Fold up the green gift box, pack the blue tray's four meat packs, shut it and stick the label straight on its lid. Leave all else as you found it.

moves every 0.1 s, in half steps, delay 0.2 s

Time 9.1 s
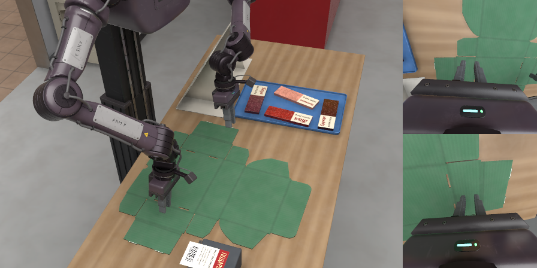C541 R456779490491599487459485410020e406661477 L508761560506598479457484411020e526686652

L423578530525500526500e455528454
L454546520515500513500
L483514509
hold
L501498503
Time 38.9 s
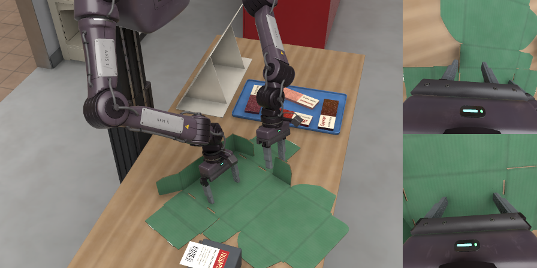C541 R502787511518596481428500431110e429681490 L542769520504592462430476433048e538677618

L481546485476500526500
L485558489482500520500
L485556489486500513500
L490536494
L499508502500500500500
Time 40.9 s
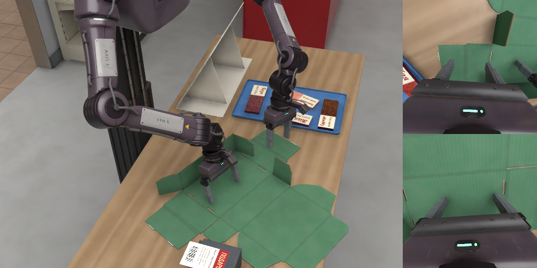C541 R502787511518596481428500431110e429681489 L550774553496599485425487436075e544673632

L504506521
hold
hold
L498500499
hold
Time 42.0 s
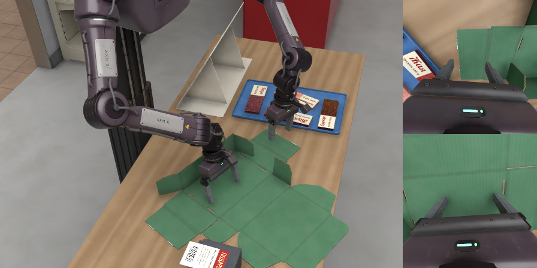C541 R502787511518596481428500431110e429681489 L553779567495600496422493438075e545673634

L498554499
L498544499502500501500
R498512503 L497520498503500502500
R499512506 L491508495
R500512507 L489502491
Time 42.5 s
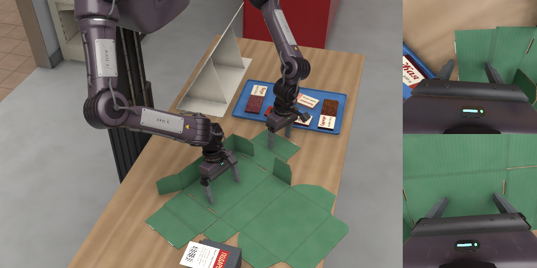C541 R502787511518596481428500431110e429681489 L553788566494600497422493438075e543675629

L487500490
R502512508 L487498490
L489494491497500501500
R504514509 L487490490494500499500
L489490491490502497500
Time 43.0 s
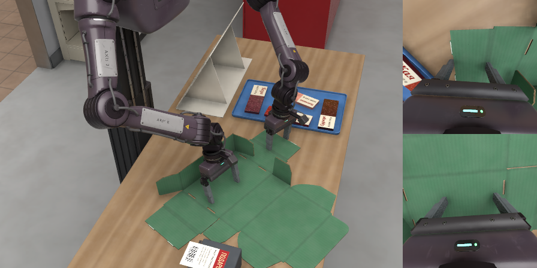C541 R502787511518596481428500431109e429681490 L551788565495600498422495437076e542676627

L489490491487502495500
L488492489482500492500
L488496489478498490500
L486494488472496493500
R505512512 L487490486467492497500e497494558
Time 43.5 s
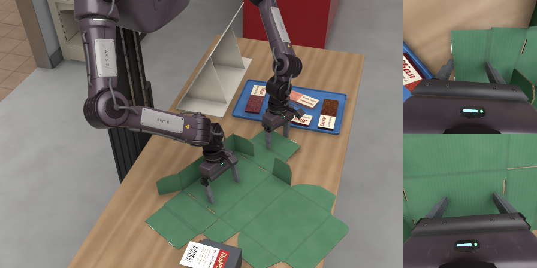C541 R502787511518596481428500430109e429681490 L551786565503599488422495437076e542676635

L487482483463486504500e496492555
L488476481465484510500
L482468478471488514500
R500514507 L477462475482494515500
L465460468499504511500
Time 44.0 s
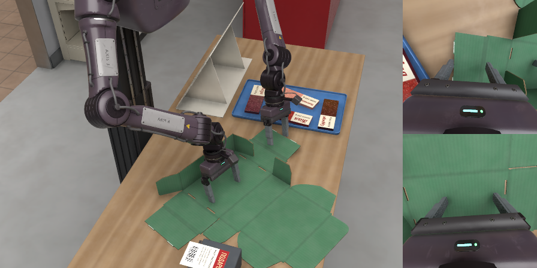C541 R503787512518596481428500430108e430681490 L552783564508593463430478432077e541674651

R499514506 L456464464510510503500
L462478466508508502500
hold
hold
hold
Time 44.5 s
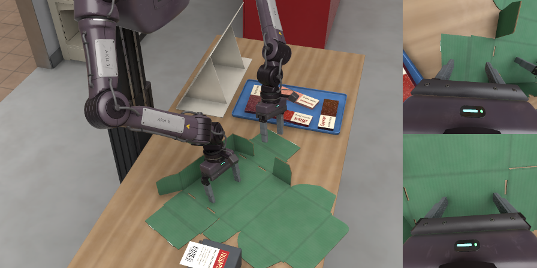C541 R503787512518596481428500430109e430681490 L546775558504594466429478433075e543673650

hold
hold
L502498501
hold
hold
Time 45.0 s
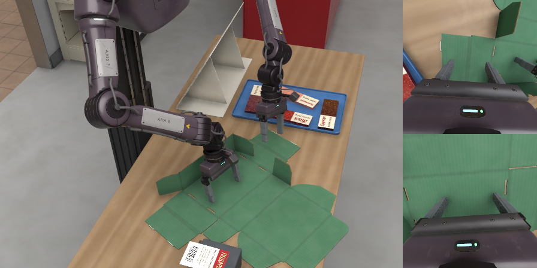C541 R503787512518596481428500430109e430681490 L546775559503594465430477433075e543673650

hold
L513510514517508503500
L526518531534516505500
L533520535542518508500
L530518533539516508500
L518508522525508505500
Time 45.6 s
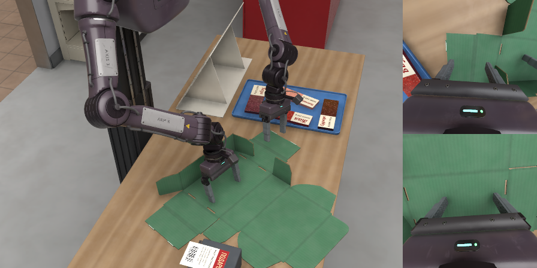C541 R503787512518596481428500430109e430681490 L549777562500597477426484435075e544672644

hold
hold
hold
L498528499
L498554499
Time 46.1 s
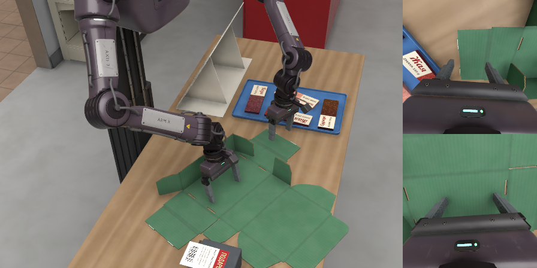C541 R503787512518596481428500430109e430681490 L553779567495600495422493438075e545672634

R500512504 L497546501502502501500
R500512507 L498520499503502502500
L494506494
R502512508 L490502490
R504512509 L489500491
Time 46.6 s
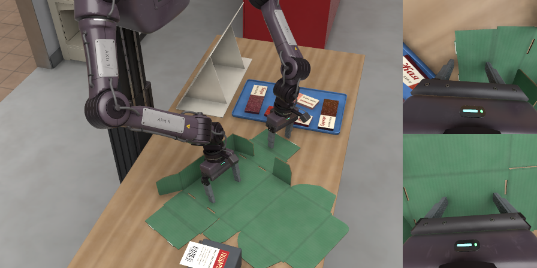C541 R503787512518596481428500430109e430681490 L553788567494600497422493438075e542675628

L489498491
R506514510 L489496491497500501500
L491494492
L491494492e504496500
Re515504506 L489494491496500500500e506496501
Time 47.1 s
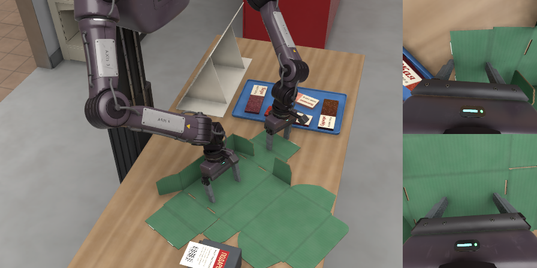C541 R503787512518596481428500430109e430681490 L552788565495600498422495438076e542676627

L489494491494500499500
R505512512 L488494493493502500500
L488494493491502500500
L489494491491502500500
L489496491490500497500
